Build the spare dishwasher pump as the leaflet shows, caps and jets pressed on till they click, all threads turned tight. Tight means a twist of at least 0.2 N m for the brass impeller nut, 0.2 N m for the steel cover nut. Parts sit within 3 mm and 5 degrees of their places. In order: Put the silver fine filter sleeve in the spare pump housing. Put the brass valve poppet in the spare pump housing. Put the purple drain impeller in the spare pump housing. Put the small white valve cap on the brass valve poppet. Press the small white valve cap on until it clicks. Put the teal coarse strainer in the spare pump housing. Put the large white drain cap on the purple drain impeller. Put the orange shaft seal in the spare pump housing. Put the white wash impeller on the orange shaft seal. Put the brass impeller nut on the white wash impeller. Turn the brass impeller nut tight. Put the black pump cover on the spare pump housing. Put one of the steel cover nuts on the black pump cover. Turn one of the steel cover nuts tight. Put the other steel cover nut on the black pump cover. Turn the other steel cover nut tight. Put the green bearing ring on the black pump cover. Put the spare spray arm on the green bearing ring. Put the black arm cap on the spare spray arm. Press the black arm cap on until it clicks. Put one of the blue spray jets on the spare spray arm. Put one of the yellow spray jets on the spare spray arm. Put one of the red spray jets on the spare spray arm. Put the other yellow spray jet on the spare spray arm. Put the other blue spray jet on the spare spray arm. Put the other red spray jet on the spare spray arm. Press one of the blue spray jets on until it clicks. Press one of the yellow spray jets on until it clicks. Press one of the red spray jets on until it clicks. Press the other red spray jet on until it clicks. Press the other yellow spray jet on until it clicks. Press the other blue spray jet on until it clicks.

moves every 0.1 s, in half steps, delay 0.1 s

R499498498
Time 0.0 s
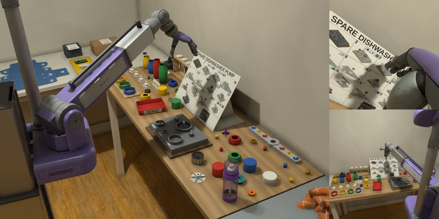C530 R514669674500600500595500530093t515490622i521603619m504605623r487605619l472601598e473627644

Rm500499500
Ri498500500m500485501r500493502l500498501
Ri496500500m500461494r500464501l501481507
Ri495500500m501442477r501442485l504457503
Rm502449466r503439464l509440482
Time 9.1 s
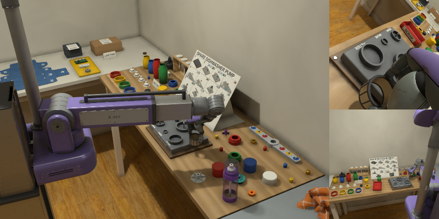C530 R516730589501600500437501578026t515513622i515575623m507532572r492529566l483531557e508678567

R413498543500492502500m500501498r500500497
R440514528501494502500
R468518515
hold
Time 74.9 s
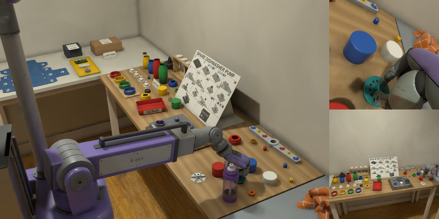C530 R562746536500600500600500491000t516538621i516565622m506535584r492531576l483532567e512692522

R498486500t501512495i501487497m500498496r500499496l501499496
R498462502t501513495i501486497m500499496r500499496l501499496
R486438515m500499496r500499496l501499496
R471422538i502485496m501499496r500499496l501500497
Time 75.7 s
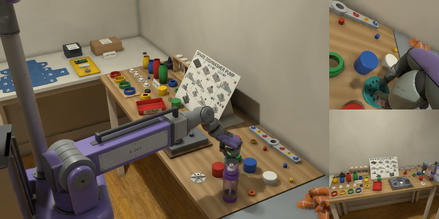C530 R551727550500600499599500490000t515538621i516564622m507532574r492528568l484530558e502676536

R417470596m500500497r500500497l500501499
R413482593
R408492588500502502500
R405496585
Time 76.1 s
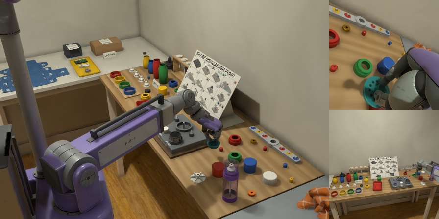C530 R534722570501600500599499489000t515538621i515564622m507532571r492528565l483531557e488672552

R399498582m500500499r500501498
R398500577502502500500
R398504569
R403506564
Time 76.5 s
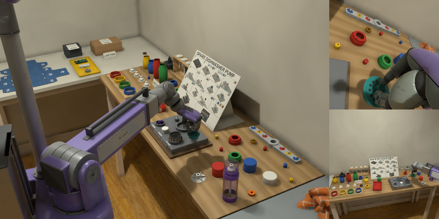C530 R514722587501600500599499487000t515538621i516564622m507532570r492529565l483531556e471673566

R421510550
R447518533
R472520516
hold
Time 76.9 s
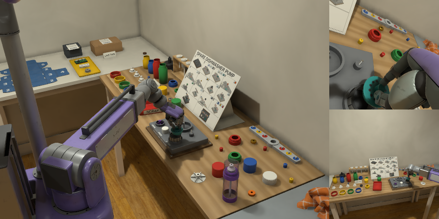C530 R500725596501600500599499487000t515538621i515564622m507532570r492529564l483531556e461675573

R498502500
hold
R500498498500502502500
hold
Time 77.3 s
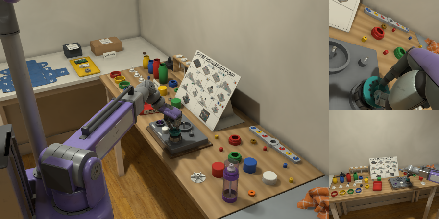C530 R499726597500600500599500487000t515538621i516564622m507532570r492529564l483531556e461675573

hold
hold
R503502497
R503506497
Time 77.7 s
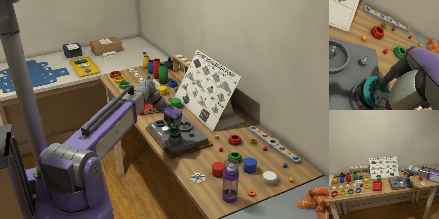C530 R499726597500600500599500486000t515538621i515564622m507532570r492529564l483531556e462675573

R503508497500500498500
R500508498
R500510498
R500510498
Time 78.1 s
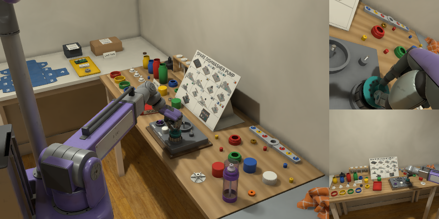C530 R499728596500600500599500486000t515538621i515564622m507532570r492529564l483531556e462677573

R500510498
R500508498
R500508498
R500508498
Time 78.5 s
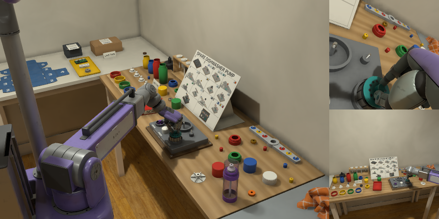C530 R500731596500600500599500486000t515538621i516564622m507532570r492529564l483531556e462679573

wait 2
Rt502512495i502488497
R500498498t501504499i501496500
Rt500499500i500501500r500500501
Rr500500501
Rt500499500r500500499
Rt500499500i500501500r500500499
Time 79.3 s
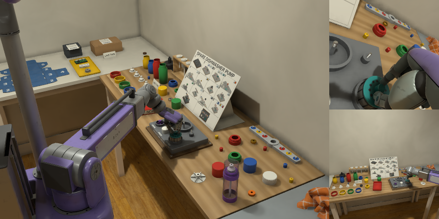C530 R500731596500600500599499486000t515536622i516565623m507532570r493529565l483531557e462680573

Rt500497500i500503500
Rt500496500i500504500
Rt500496500m500500503r500500502l500500502
Rt500494500m500499506r499500505l499500502
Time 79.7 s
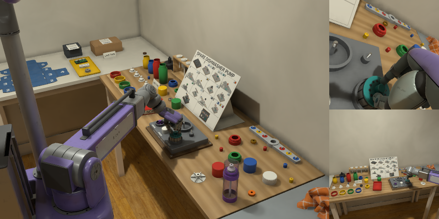C530 R500731596500600500599500486002t515533622i516569623m507532571r493529565l483531557e462680573

Rt500495500m500502510r499502509l499500509
R504488493t500494500i500503500m500502507l500500510
R515472481t500492500i499507500m500502505r499502507l500501509
R535468457502504500500t500490500i499510500m499501503r500501503l500500504
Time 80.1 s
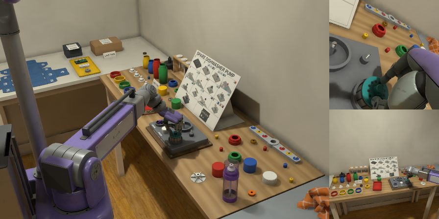C530 R501729595500600500599500486012t515526622i515572623m507534580r492531575l483531567e463678572

R559482429502508500500t500489500i500511500m499501503r500501502l500501502
R578498409500510500500t500504500i500496500m499503506r500500501l500501503
R589508397498510500500t500506500i500493500m500502505
R591512400500510500500t500504500i500489500
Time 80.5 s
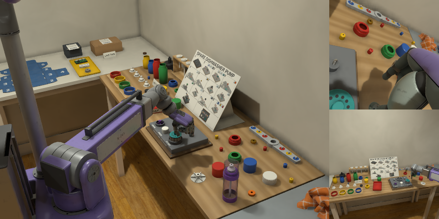C530 R515727579500600500598500480017t515523622i515575623m506536586r491531578l482532570e474676559

R596516401500510500500t500504500i500496500
R601516408498510498500i500496500
R608516414498510498500t500504499i500496499m500500499r500500499
R612516423500512498500t500501500i500499500
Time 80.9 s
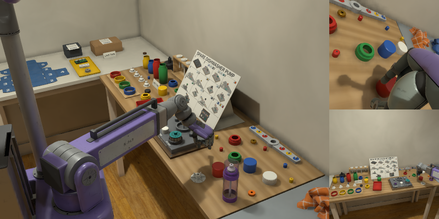C530 R535731560500600500596500474011t515526622i515569623m506536586r491531578l482532570e490679545

R617516428500512500500t500492500i500508500m499500500
R621514435498510500500t500482501i500518500m500500501
R624514442498510498500t500481500i500519499
R625514445498512498500
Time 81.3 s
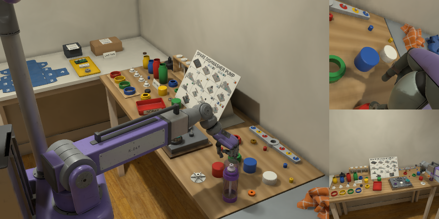C530 R559734547499600500594501466032t515512622i515583623m506536587r491531578l482532570e512682537

R627514447500512498500
R624516450500510498500i500501500
R617518455500508498500
R594522464498508498500
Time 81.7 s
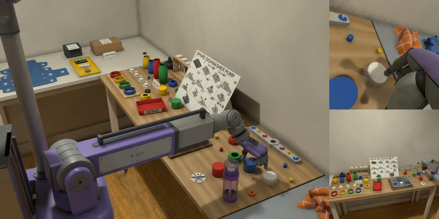C530 R584737536499600501592501460040t515507622i515588622m506536587r491531578l482532570e536685532

R565526476
R533522489
R512510494500502498500
hold
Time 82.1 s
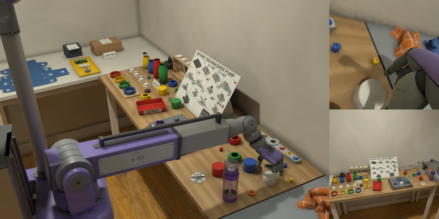C530 R593742533500600500590500457040t515507622i515588622m506536587r491531578l482532570e544689531

R498498498
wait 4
R498500500
R498512500
R498526500t500501500i500491501
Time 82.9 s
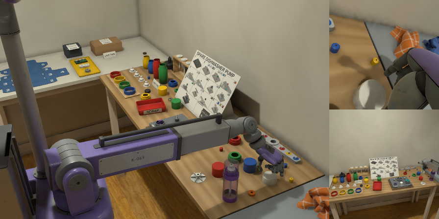C530 R593742533500600500590500457040t515507622i515588622m506536587r491531578l482532570e544690531

R500532500t500504500i500488501
R500530500
R498518500
Rt500500501i500503500
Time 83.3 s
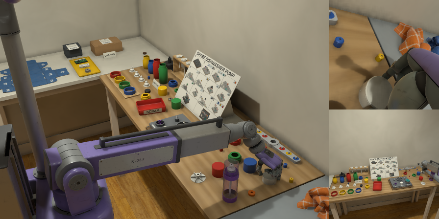C530 R593749534500600500590500457032t515509622i515578623m506536587r491531578l482532570e544695531

R498498498t500502500i500499500m500500499
Rt500506500i500493500m500499496r500499496l501500497
Rt501511499i501488499m500498496l501499496
Rm500498496r500499496l502499496
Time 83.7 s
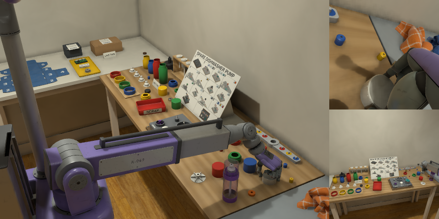C530 R593749534500600500590500457031t515511622i515578623m506536585r491531577l482532568e544695531

Rt501511499i501490499m500498496r500499496l501499496
Rt500516498i501485499m500498496r500499496l501500496
Rm500499496r500499496l501499496
Ri501484498m500499496r500499496l501500496
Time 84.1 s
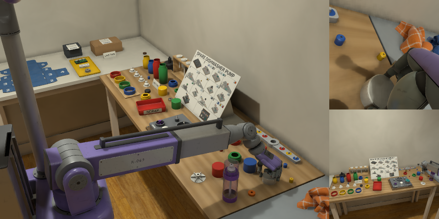C530 R593749534500600500590500457028t515512622i515577623m507533580r492530572l483531563e544695531

Rm500499496r500499496l501500496
Rm500499496r500499496
Rm500499496r500499496l500500498
Rm500500496r500500496
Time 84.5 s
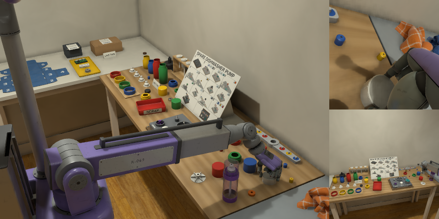C530 R593749534500600500590500457027t515512623i515576623m507532574r492528568l484531558e544695531

hold
R497498497
Rm500501498r500500497
hold
hold
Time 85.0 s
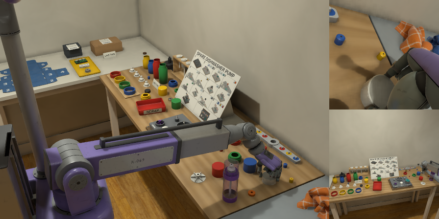C530 R593749534500600500590500457027t515512623i515577623m507532571r492528565l483531557e544695531

R500472498t501523495i503478496m500500501r500501498
R498442500t502531492i504469493
R488412508t502531492
R473400520i504468493m500500499
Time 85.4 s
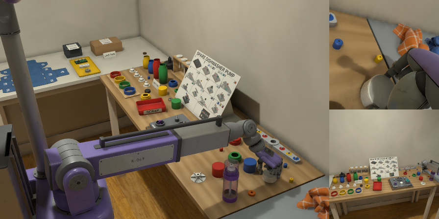C530 R593742534500600500590500457027t515513622i515576623m507533571r492529565l483531557e543686531

R449410544
R426434565
R408462580500502500500
R403482584
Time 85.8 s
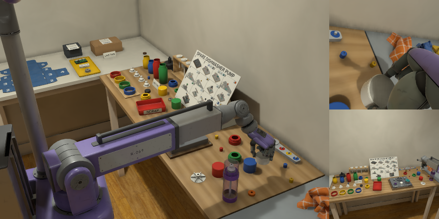C530 R582725544500600500590500457026t515513622i515577623m507533570r492529565l483531557e531675541

R400496588
R402500586
R402500586502502502500
R400500586
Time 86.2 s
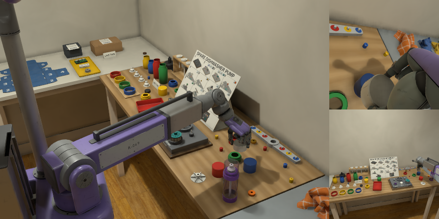C530 R562724562501600500590499456026t515513622i515577623m507533570r492529565l483531557e514674556

R400498586
R402500586
R402500588
R400500588500502502500
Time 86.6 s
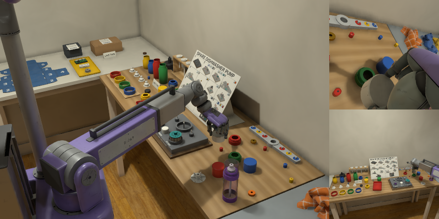C530 R542724580500600500589500455026t515513622i515577623m507533570r492529565l483531557e497674571

R400498588
R402500586
R402500586
R402500586
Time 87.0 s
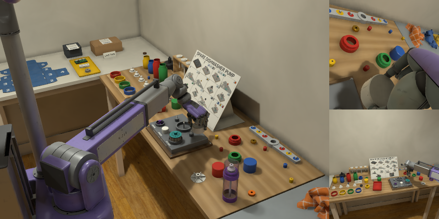C530 R522724598500600500589500454026t515513622i515577623m507533570r492529565l483531557e481674588

R400498588502502500500
R400498588
R402500586
R405504585
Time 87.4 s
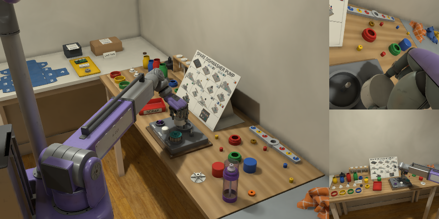C530 R502724617501600500588499453026t515513622i515577623m507533570r492529565l483531557e465674604

R410512578500502502500
R423520569
R449528546
R475532521
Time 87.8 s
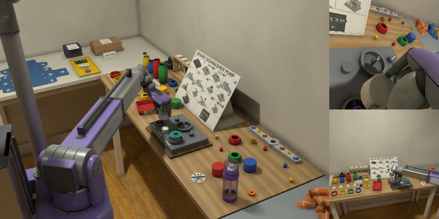C530 R485727632500600500588499453026t515513622i515577623m507533570r492529565l483531557e452677618

R493522505
hold
R500500498
hold
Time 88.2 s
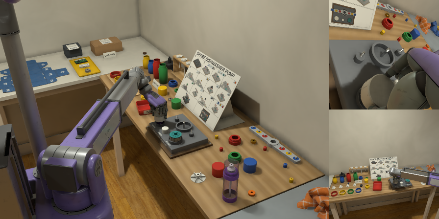C530 R483731634500600500588500453026t515513622i515577623m507533570r492529565l483531557e451680619

hold
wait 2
R502498498
hold
hold
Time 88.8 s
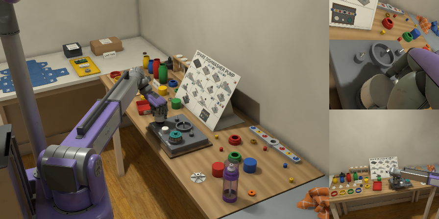C530 R483732634500600500588500453026t515513622i515577623m507533570r492529565l483531557e452680619

hold
R500500498
R498504498
R498508498
R498510498
R498510498
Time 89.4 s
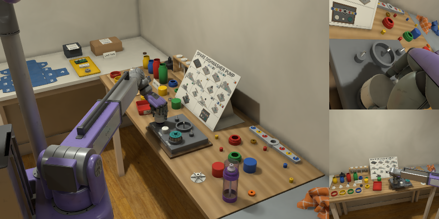C530 R483733634500600500588500453026t515513622i515577623m507533570r492529565l483531557e451682619

R498510498502500500500
R498510498
R500508498
R500508498
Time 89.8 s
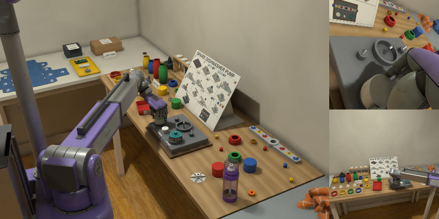C530 R483736634500600501588501453026t515513622i515577623m507533570r492529565l483531557e451684618

R500508498
R500508498
R500506498
R500506498
